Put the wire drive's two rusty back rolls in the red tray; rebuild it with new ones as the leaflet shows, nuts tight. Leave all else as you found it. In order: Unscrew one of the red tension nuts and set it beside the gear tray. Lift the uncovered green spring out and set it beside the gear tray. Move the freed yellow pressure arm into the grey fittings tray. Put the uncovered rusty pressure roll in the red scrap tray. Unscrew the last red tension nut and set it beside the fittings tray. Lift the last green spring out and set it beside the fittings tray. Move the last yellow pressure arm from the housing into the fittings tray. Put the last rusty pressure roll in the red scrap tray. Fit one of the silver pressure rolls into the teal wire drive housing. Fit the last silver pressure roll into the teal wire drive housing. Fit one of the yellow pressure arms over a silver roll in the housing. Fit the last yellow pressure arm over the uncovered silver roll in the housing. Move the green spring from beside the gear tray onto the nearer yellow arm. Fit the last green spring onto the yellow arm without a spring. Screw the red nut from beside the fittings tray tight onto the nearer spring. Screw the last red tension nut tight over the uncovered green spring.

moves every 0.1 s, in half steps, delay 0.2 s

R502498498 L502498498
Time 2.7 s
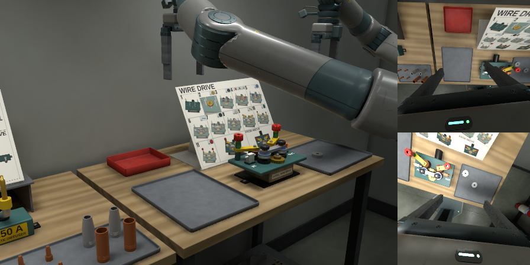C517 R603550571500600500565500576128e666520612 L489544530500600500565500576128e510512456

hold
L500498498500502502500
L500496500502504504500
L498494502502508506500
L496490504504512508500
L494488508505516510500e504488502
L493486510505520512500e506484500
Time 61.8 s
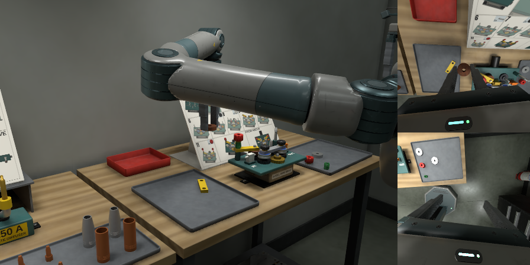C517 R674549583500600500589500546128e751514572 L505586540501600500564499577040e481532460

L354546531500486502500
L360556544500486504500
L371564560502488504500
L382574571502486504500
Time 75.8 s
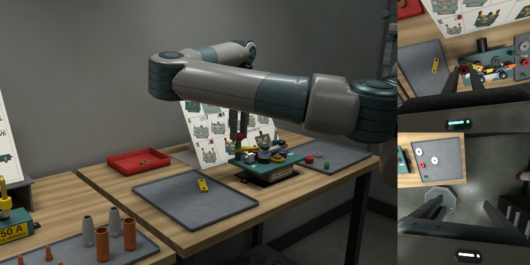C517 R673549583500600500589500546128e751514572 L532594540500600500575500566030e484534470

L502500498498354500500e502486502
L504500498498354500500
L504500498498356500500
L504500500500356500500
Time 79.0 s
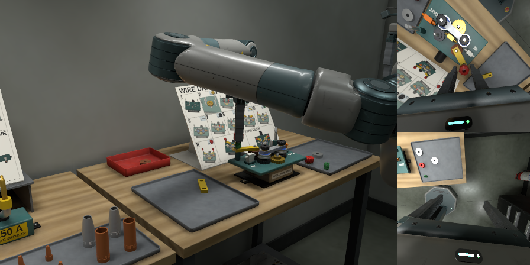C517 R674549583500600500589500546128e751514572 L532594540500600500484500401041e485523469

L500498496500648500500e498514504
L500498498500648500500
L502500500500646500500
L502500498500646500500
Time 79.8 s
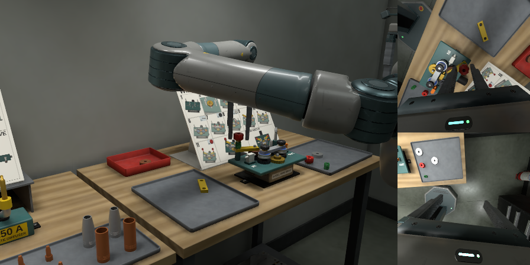C517 R674549583500600500589500546128e751514572 L532594540500600500403500525041e484528470

L500500498500648498500e498510500
L500500498500646498500
L502500498502646500500
L502498498502646500500
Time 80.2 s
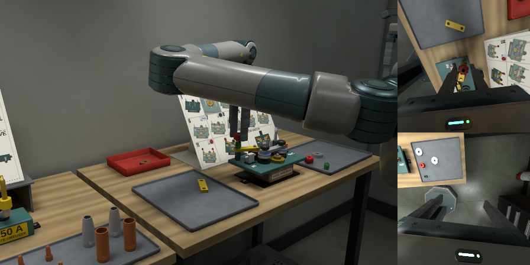C517 R674549583500600500589500546128e751514572 L532594540500600500454500589041e484531470

L500498498500648500500
L500498498500648500500e500508504
L500498496500646500500
L500498498500646500500
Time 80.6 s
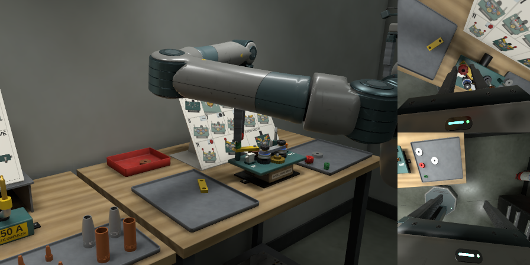C517 R674549583500600500589500546128e751514572 L532594540500600500535500594041e484533470

L500498498500646500500
L500498498500648500500
L500498498502648500500e500512504
L500498498502648500500
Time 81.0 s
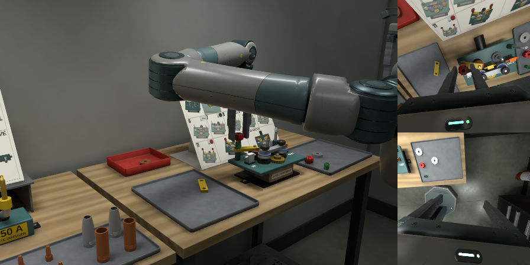C517 R674549583500600500589500546128e751514572 L532594540500600500593500537041e484534470

L500498498502622500500
L502500498500578500500
hold
hold
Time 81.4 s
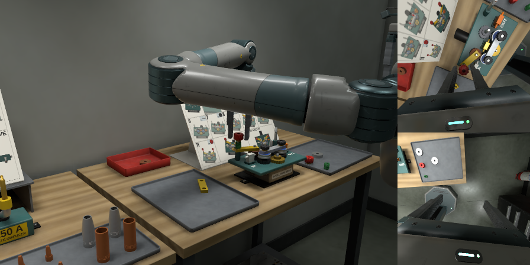C517 R674549583500600500589500546128e751514572 L532594540500600500592500462041e484536471

hold
L500498496
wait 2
L498498496500500500460
hold
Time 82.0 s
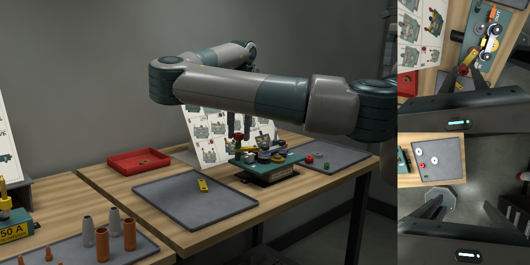C517 R674549583500600500589500546128e751514572 L532594540500600500588500453041e484537471

L500498496
hold
L500498496500492500500
L500498496500454500500e500492498
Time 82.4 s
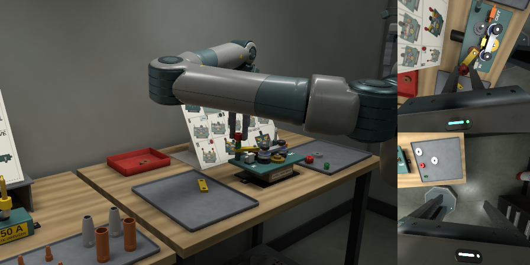C517 R674549583500600500589500546128e752514572 L532594540500600500588500453030e484537471

L500498496500410500500
L500498496500376500500
L500498496500362500500
L500498496500356500500e502490502
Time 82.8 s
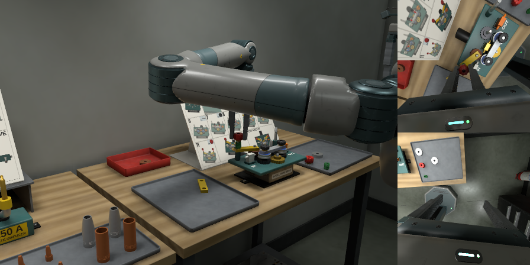C517 R674549583500600500589500546128e751514572 L532594540500600500598500481030e484536470

L500498496500356500500
L500498496500354500500e502484500
L500498496498354500500
L502498496498354500500
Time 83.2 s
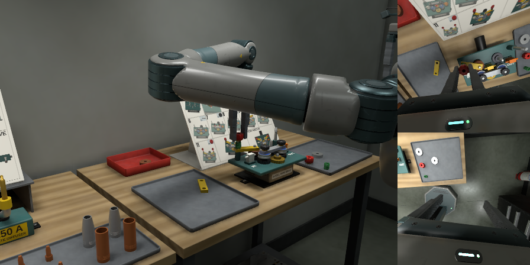C517 R674549583500600500589500546128e751514572 L532594540500600500576500565030e484534470

L502498496498354500500
L502498496498354500500e502486502
L502498496498354500500
L502500496498356500500
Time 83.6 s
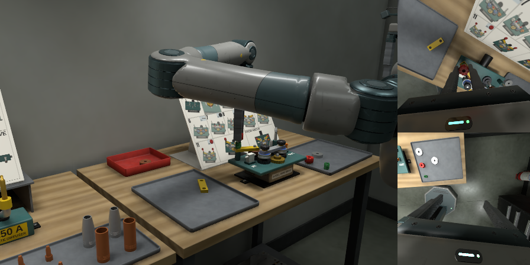C517 R673549583500600500589500546128e751514572 L532594540500600500503500600030e484532469

L502500496498356500500
L502500498500356500500e502486502
L502500498500356498500
L502500498500354498500
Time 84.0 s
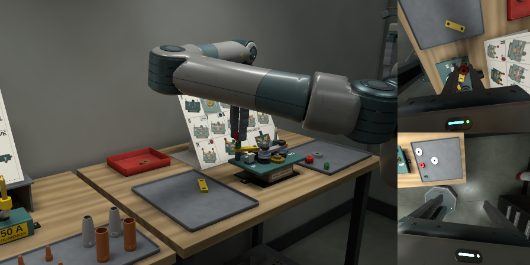C517 R674549583500600500589500546128e751514572 L532594540500600500437499578030e484531469

L500500498500354498500
L500500498500354498500e504484502
L500500498500356498500
L500500498500356498500
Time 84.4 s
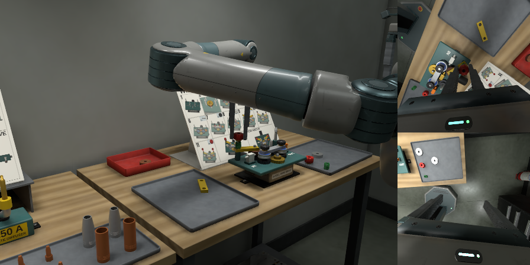C517 R674549583500600500589500546128e751514572 L532594540500600500400500506030e484528469

L500500498500356498500
L500500498500356500500
L500500498500356500500e502488500
L500500498500354500500
